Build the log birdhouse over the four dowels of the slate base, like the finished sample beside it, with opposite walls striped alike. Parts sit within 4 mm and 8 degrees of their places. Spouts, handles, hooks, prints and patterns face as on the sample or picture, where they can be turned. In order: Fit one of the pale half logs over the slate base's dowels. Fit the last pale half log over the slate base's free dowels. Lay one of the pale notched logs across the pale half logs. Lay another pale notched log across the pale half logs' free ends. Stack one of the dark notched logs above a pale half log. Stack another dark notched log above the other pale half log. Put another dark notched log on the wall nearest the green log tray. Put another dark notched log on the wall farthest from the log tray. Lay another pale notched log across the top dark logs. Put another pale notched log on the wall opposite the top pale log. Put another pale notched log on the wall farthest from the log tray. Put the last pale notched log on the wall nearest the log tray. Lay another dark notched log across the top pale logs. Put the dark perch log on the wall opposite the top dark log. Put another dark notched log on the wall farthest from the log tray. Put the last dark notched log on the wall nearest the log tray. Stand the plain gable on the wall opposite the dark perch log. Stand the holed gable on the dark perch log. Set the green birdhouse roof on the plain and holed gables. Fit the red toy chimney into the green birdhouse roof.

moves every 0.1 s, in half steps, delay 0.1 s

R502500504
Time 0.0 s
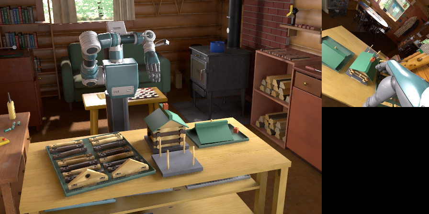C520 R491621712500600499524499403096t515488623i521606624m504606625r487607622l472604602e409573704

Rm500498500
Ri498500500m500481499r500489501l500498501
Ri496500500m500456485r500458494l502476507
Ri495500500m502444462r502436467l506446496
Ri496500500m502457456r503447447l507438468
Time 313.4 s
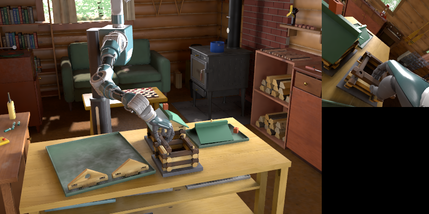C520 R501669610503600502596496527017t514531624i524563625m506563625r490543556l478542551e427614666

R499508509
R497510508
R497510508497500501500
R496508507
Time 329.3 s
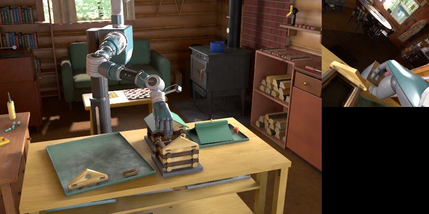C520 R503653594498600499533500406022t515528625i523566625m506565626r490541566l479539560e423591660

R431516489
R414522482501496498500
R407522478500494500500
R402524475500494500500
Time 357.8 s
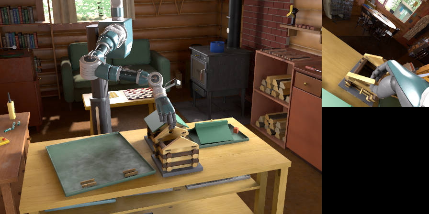C520 R510658627510599506533502405009t515534624i524557625m506558625r490542556l478541551e415594664

R500502500
R501502503499502502500
Rt503515495i498493498r499501499
hold
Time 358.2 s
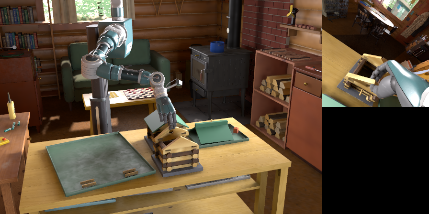C520 R510658627509599505529502404009t515534624i524557625m506558625r490542556l478541551e417593664

hold
R498502503500502500500e501494498
R498502503498504499500e503498499
R499502502498506499500
R499502502498506499500
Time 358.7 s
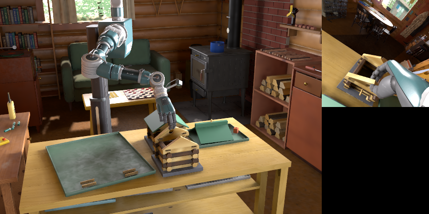C520 R510658626509599505528502404009t515534624i524557625m506558625r490543556l478541551e417592663

R499502502496506499500
hold
hold
hold
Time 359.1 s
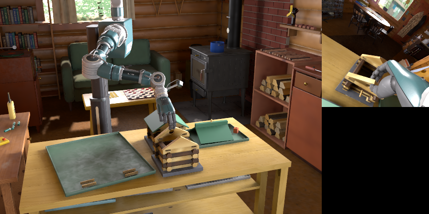C520 R510658626510599502525499403009t515534624i524557625m506558625r490543556l478541551e417593664

hold
R499500504499500502500
R501502506498498503500
R501502506498498503500
R501504506498500503500
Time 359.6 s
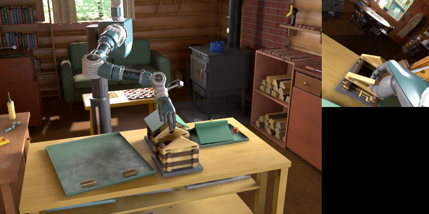C520 R510658626509600501525499403009t515534624i524557625m506558625r490543556l478541551e418593663

R501504506497500505500
R501504506497500505500
R501504506497500505500
R501506506499500504500
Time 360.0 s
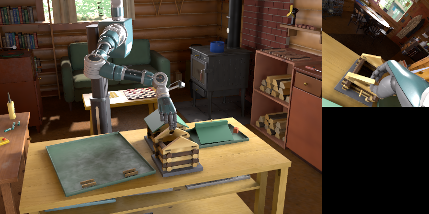C520 R511659627506600499525498403009t515534624i524557625m506558625r490543556l478541551e420593663

hold
R498502503499500502500
R498502503
hold
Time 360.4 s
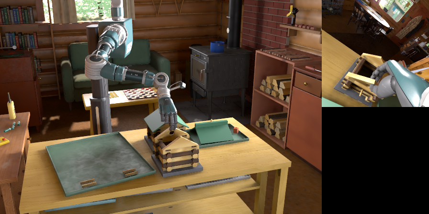C520 R511659627504600498526498403009t516534624i524557625m506558625r490543556l478541551e421593663

hold
R498500503t501512497i499494498m500494498
Rt500504499i500498499m500498499
Rt500499500i500501500m500501500
Rt500499500i500501500
Rt500498500i500502500m500502500
Rt500498500i500502500m500502500
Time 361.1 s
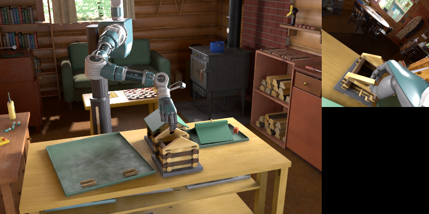C520 R511659627504600498525498403013t516532624i524559626m507560625r490543556l478541551e421593663

Rt500494500i500507500m500507500r500499501l500499501
Rt500496500m500506500r500499502l501498503
Rr500500505l501498505
R501496503r500499504
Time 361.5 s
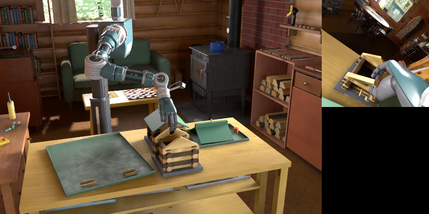C520 R511659627504600498525498403023t515527624i524565625m507566625r490542557l478540553e421593663

R502486504r500499507
R507476504l500500502
R516476508r500499505
R525482509r500500502l500500502
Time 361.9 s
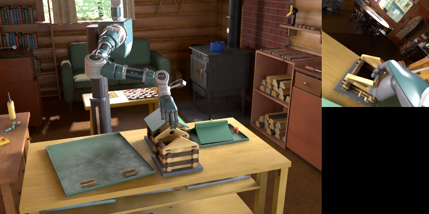C520 R512656627504600498525497403024t515527624i524566626m507566625r490541564l478539557e421592663

R533494512
R542502516l501500502
R559510524
R571514530
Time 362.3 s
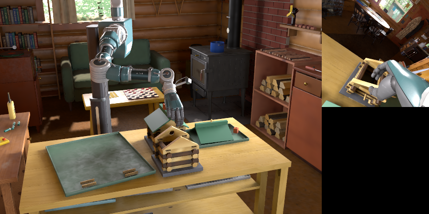C520 R519655629504600499526498403024t515527624i524566626m507566625r490540566l479539559e426598664

R577516536500500500500l500500501
R574516541
R569516545
R564516549500500500500
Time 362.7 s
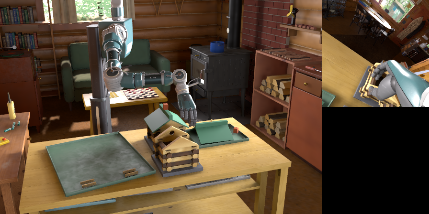C520 R535658637503600499526498403024t515527624i524566626m507566625r490540566l479539560e441611670

R560516551
R557518556
R552518560e552516527
R548516562500502500500
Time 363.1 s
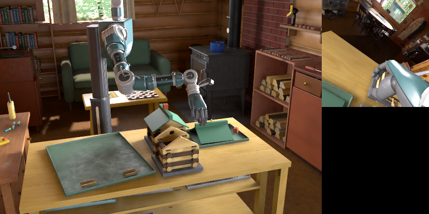C520 R548661647503600499526499403024t515527624i524566626m507566625r490540566l479539560e455617677

R541514565
R538516570
R534516572
R530518575
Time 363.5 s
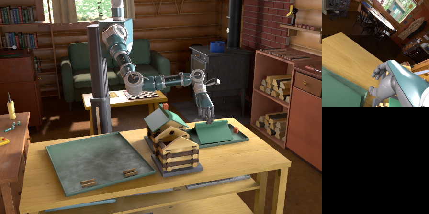C520 R558665662503600499525499403024t515527624i524566626m507566625r490540566l479539560e467622686

R525516578
R522516584
R518516586
R513516582e522512529
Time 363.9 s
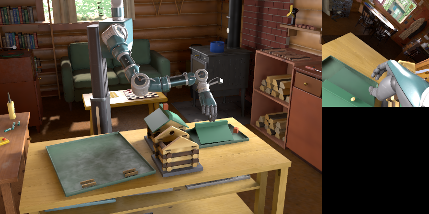C520 R564668679503600499525499403024t515527624i524566626m507566625r490540566l479539560e473626694

R509512568
R506508547
R501504524
R500502512
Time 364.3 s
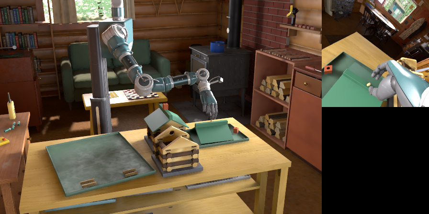C520 R565670689503600499525498403024t515527624i524566626m507566625r490540566l479539560e475628698

R498502503500502500500
R498502503
hold
hold
hold
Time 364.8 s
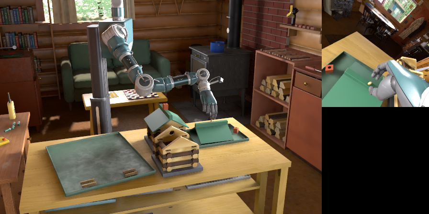C520 R565670689503600499524499403024t515527624i524566626m507566625r490540566l479539560e476628699

hold
hold
R497500501
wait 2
R499502502
R501512503501500503500
R502524501
R502532504
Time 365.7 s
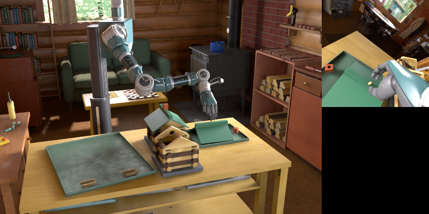C520 R566672689501600500524499403024t515527624i524566626m507566625r490540566l479539560e476628699

R499534502502500501500
R498530503
R498522503
R498512503
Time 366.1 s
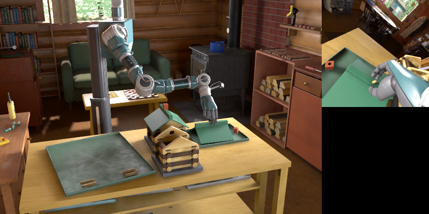C520 R566678689501600501524500403024t515527624i524566626m507566625r490540566l479539560e476629701

R499504502
hold
hold
R498502503t500503500i500497500m500497500
Rt500505500i500494500m500495500
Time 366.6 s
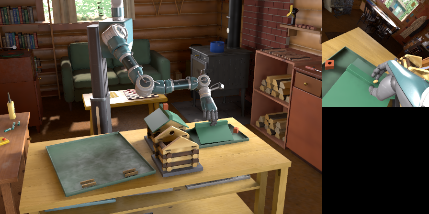C520 R566679689501600501524500403024t515527624i524566626m507566625r490540566l479539560e476630701

Rt500505500
Rt500505500i500494500m500495500
Rt499500500i500499500m500495500
Rt500502499i499498499m500499499
Rt500507498i499496498m499497498r500500499l500500499
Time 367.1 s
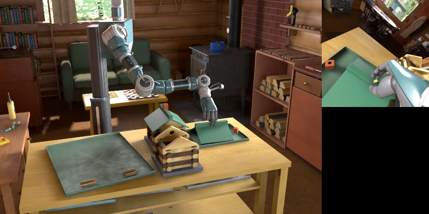C520 R566679689501600500524500403016t515530625i524561626m507561626r490540566l479539560e476630701

R498498503t501513496i499493498m499496497r500500497l501500497
R498484503t501516495i499492497m499494497
R499466502i499492498r500500497
R501454498498498499500t502514496r500500497l501501497
R502452494m500494498
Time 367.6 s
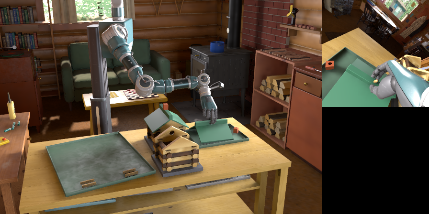C520 R566676689501600500524500403013t515532624i524560625m506561625r490540563l479539557e476629701

R506456487500496500500r500500497
R509460479500492500500r500500497l500500498e501476472
R511466472500490500500
R512468463500488500500r500501497l500500498
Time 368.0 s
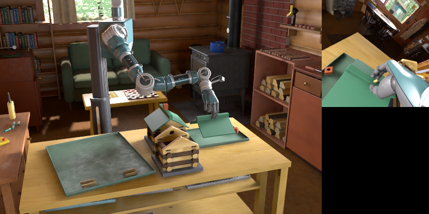C520 R567667686501600500527500404013t515532624i524560626m506561625r490540560l479540554e477626697

R515474455500486500500
R518474447500482500500
R519476434500476500500r500501499l500501499
R522474419500470500500
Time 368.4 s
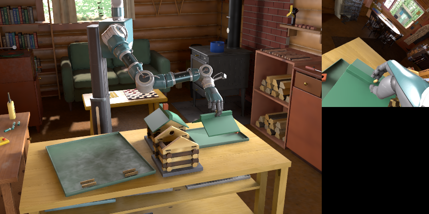C520 R571661675501600501539500408013t515532624i524560626m507561625r490541557l479540552e477620691

R518470409501466498500
R514470409501464498500r499501499l500501499
R506468411499464497500
R500468416498464499500
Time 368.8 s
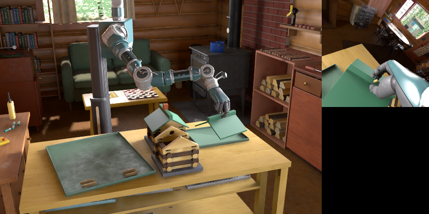C520 R575656658500600502558501419013t515532624i524560626m507561625r490542556l478541551e476615686

R490468420498462499500
R484468425501462498500
R475468432501464498500
R468468436500464500500
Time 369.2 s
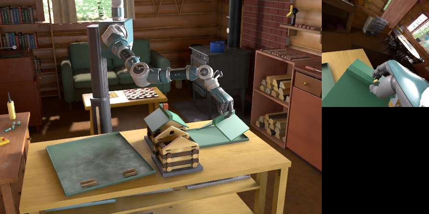C520 R574650641501600502578501437013t515532624i524560626m507561625r490542556l478542551e474608680

R459466442498462499500
R453466448499462497500
R442468453500464500500
R436468459500464500500
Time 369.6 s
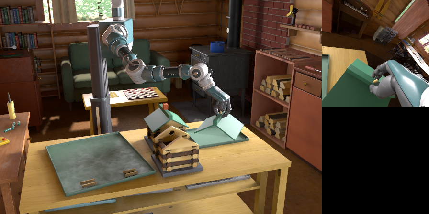C520 R565643626501600502593500463013t515532624i524560626m507561625r490542556l478542551e468601673

R427466465500462500500
R420468469500462500500
R412468474500464500500
R409470479500466500500
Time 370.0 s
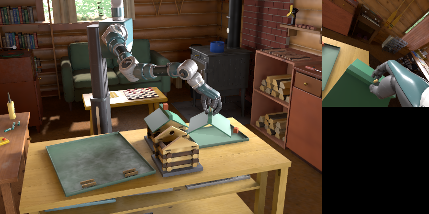C520 R553637619501600502599500486013t515532624i524560626m507561625r490542556l478542551e462598669

R413472487500470500500
R422478492500474500500e468478484
R430486498500478500500
R435492498500480500500
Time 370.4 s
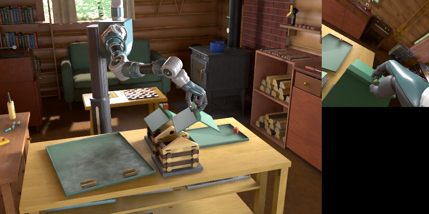C520 R534631614501600502599499510013t515532624i524560626m507561625r490542556l478542551e448594664

R440498501502482501500
R446502503500486500500
R449510505500488500500
R453516506500488500500
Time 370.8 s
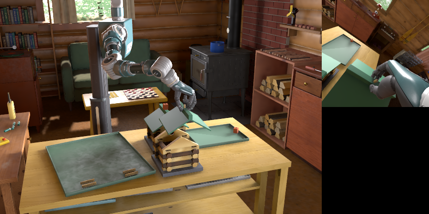C520 R524631613501600502598499521013t515532624i524560626m507561625r490542556l478542551e443593663

R462524507500490500500
R470532506500494500500
R477540506499496502500
R484544506
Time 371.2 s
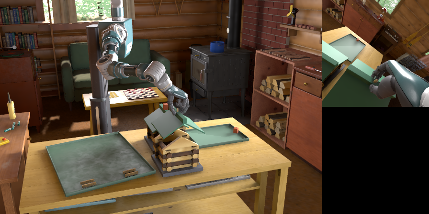C520 R516637613501600503596498528013t515532624i524560626m507561625r490542556l478542551e437594663

R490542508
R495536508500500500500i498492497r500501500
R496522509
R496508507
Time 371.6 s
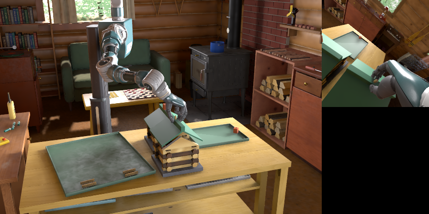C520 R515645613500600503596499529013t515532624i524560626m507561625r490543556l478542551e437597663

hold
hold
R495498508
hold
hold
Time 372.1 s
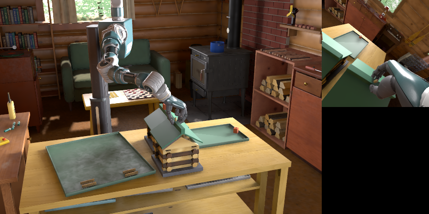C520 R516647613500600503596499529013t515532624i524560625m506561625r490543556l478542551e438597664

hold
R495502508504502501500
R496504509509504501500
R496508509507504500500
R496508509503504499500
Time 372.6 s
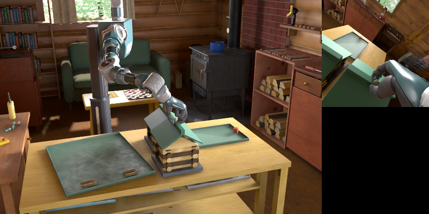C520 R516647613500600507596498528013t515532624i524560625m506561625r490543556l478542551e440598664

R494508506501502498500
hold
R495500504500500500500
R497500505
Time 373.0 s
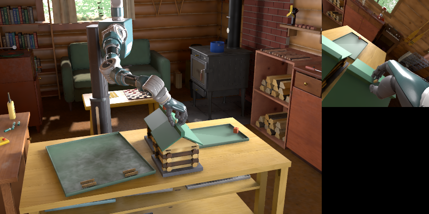C520 R516649613501600508596497527013t515532624i524560625m506561625r490543556l478542551e441599664

R496500507496500499500
R495502508494500498500
R492502509492502497500
R493504510492502497500
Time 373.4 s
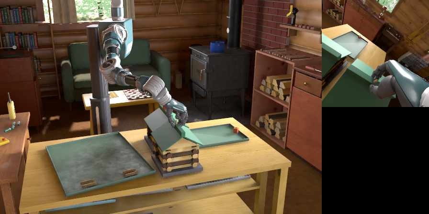C520 R516650613501600506596497527013t515532624i524560625m506561625r490543556l478542551e441599664

R493508510494500498500
R493512510
R493512510
R495508508
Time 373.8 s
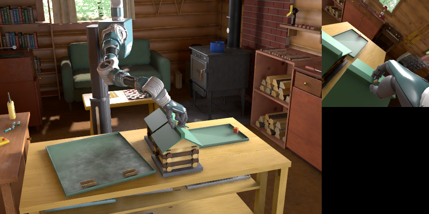C520 R516652613502600503596497527013t515532624i524560625m506561625r490543556l478542551e438600665

hold
R495500508
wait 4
Rt501507498i499496499m500497499
R496498507t500499500i500499500m500499500
Ri500501500m500501500
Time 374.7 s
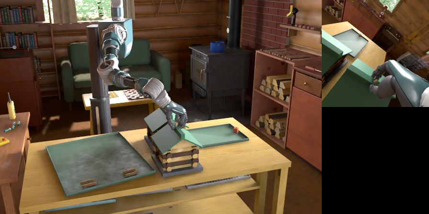C520 R516653613502600503596497527013t515532624i524560625m507561625r490543556l478542551e438601665

Rt500499500i500502500m500502500
Rt500499500i500503500m500503500
Rt500498500i500503500m500503500
Rt500496500i500503500m500503500
Rt500498500i500503500m500503500r500499501l500499501
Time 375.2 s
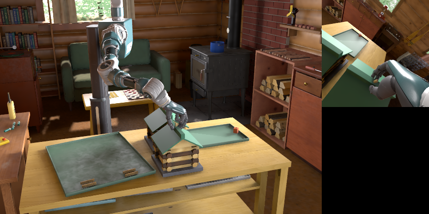C520 R516653613502600503596497527019t515529624i524563626m507564625r490543556l478542551e438601665

Rr500500503
R495496508r500498506l501498505
R495492508r500499504l501499504
R494480506r500498506l501499506
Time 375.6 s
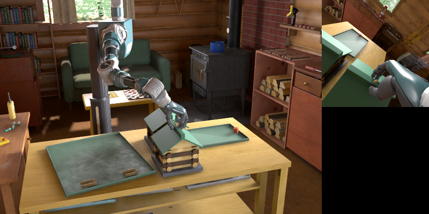C520 R516653613502600503596497527024t515527624i524566626m507566625r490542559l478541552e438601665

R496466507r500499505
R495450508r500499503l500499504
R495440508498502499500r500500502l500500502e501474491
R495446508l500500501e503476492
